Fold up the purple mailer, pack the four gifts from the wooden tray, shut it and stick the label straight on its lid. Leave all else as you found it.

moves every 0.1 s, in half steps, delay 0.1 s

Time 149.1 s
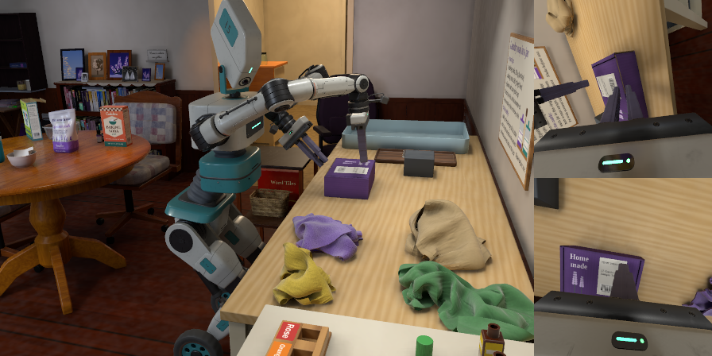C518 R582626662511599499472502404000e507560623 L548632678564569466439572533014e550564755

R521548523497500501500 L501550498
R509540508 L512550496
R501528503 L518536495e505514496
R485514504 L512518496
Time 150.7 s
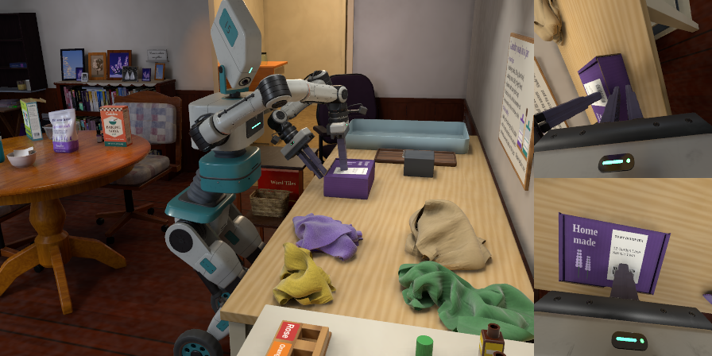C518 R565636673511599497472500404000e505557623 L549643678560571464439570536014e553570757

hold
hold
hold
R497492501501500503530 L487490508500500500516
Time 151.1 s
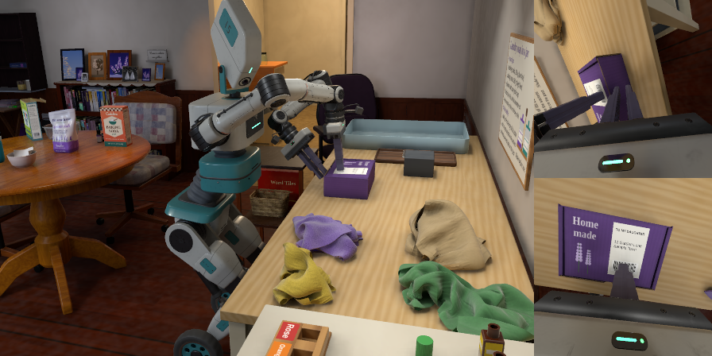C518 R563636673511599497472500404000e504557622 L549643678560571464439570536014e553570757

R498476496 L475478519502500501500
R498458482502500497500 L487462544506500509500
R496450459505500496500 L508450568509500518500
R495452432508500496500 L517444579513500523500
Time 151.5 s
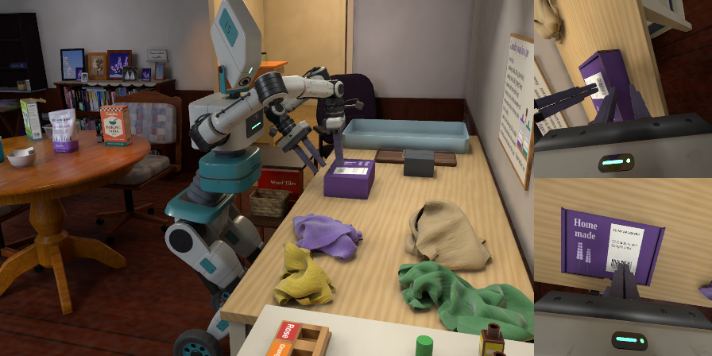C518 R562630671511599498472501404012e502555621 L546637685557575466436567538030e553567761

R494458407510500492500 L521444581513502523500
R492460396513500492500e429510422 L520442578513500523500
R492460396513500492500 L520444578514500522500
R491460398512500493500 L516454563512500518500
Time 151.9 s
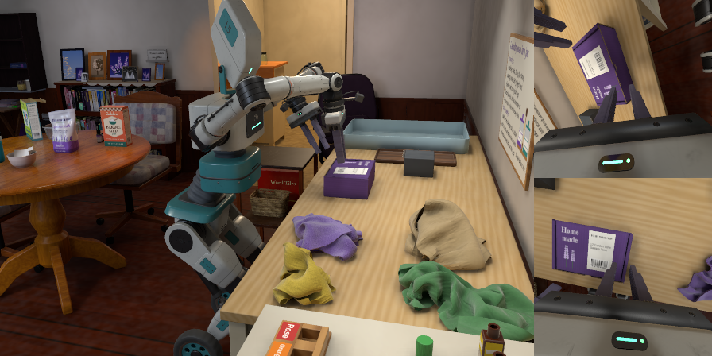C518 R561620650517598507473511404030e489556605 L551624702543586473426551544030e550564788

R493464402510502492500 L512468544508500513500
R494470419509502494500 L507484522
R495478442505500496500
R498490470 L502500501
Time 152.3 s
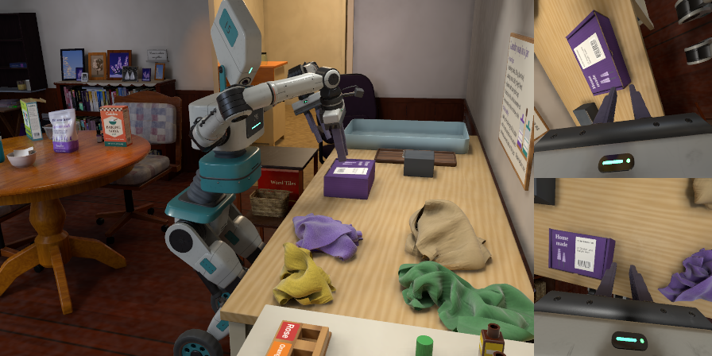C518 R559613631522596514473520406030e476561594 L553618710536590477423543547030e547565798

R501496491500500500500
hold
hold
hold
hold
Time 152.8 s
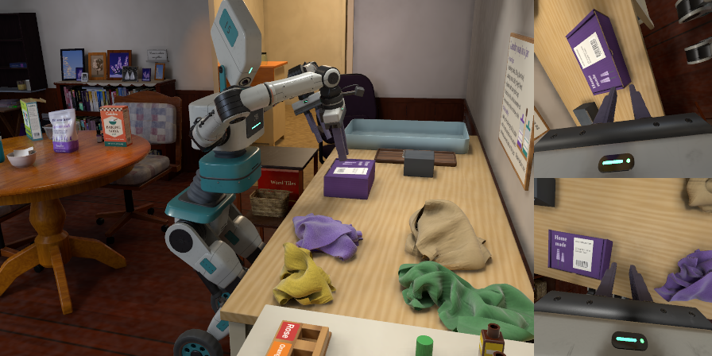C518 R559612629522596515473521406030e475562592 L553618711536590477423543547030e547565798

R499502502
hold
hold
hold
hold
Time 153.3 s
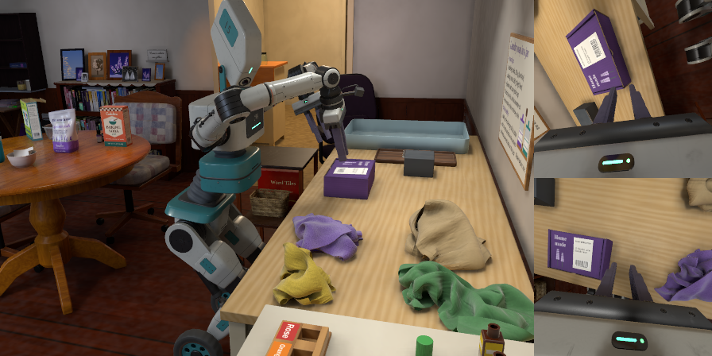C518 R559612629522596515473521406030e475562592 L553618711536590477423543547030e547565798

hold
hold
hold
hold
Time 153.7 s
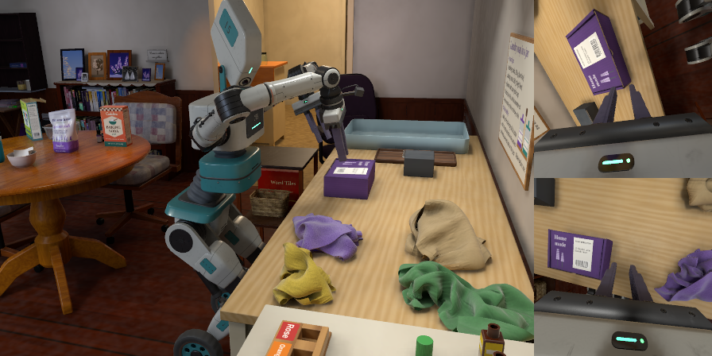C518 R559612629522596515473521406030e475562592 L553618711536590477423543547030e547565798

hold
hold
hold
hold
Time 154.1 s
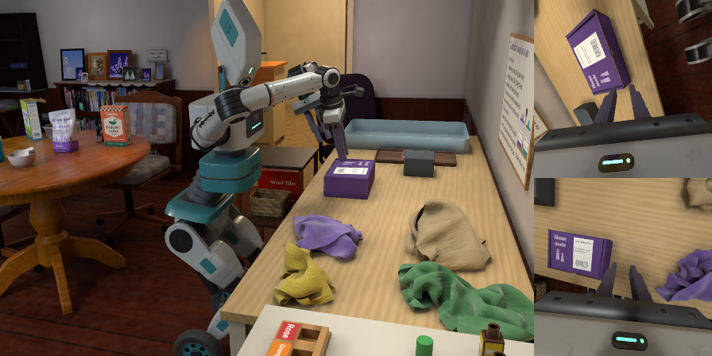C518 R559612629522596515473521406030e475562592 L553618711536590477423543547030e547565798

done
